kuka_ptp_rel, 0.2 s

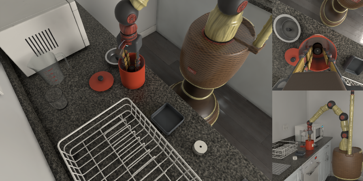R joints 14 10 27 96 0 47 142, 556 -126 1021, -1 0 -100, -41 91 0, 40. Torso joints 246. Base. Camera 888 324 1666, -33 -43 -84, -75 66 -4

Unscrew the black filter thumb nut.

PTP_REL {A1 0.02, A2 0.25, A3 0.09, A4 -0.11, A5 -0.01, A6 -0.21, A7 -0.01}
GRIP(16.8)
